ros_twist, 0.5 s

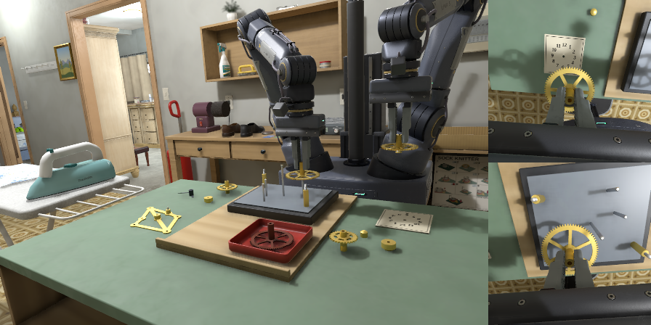R 405 -23 111, 0 0 -100, -1 -100 0, 11. L 396 195 180, 0 0 -100, 0 -100 0, 11. Base. Camera 1162 298 311, -82 -53 -22, -53 85 -8

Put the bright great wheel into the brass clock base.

right_twist: {linear: {x: 0.001, y: 0.001, z: -0.033}, angular: {x: 0.00, y: 0.00, z: 0.00}}
right_gripper: {position: 0.000}
left_twist: {linear: {x: 0.000, y: 0.000, z: 0.000}, angular: {x: 0.00, y: 0.00, z: 0.00}}
left_gripper: {position: 0.000}
cmd_vel: {linear: {x: 0.000, y: 0.000}, angular: {z: 0.000}}
